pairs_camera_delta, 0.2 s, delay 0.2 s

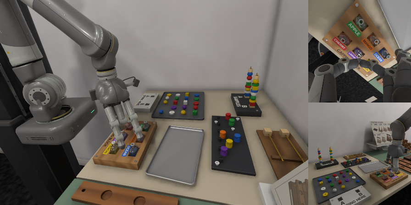R -121 84 585, 12 91 40, 49 30 -82, 0, tips 0 -14 158, 30 104 172, 0 9 160, -30 103 172. Base. Camera 391, -11 -90 -43

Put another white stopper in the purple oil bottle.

position x=+1 y=+14 z=+7 thumb thumb_x=+0 thumb_y=+2 thumb_z=-1 index index_x=+0 index_y=+1 index_z=-1 middle middle_x=+0 middle_y=-5 middle_z=-2 ring ring_x=+0 ring_y=+0 ring_z=+0 | base forward=+0 left=+0 turn_left=+0.0
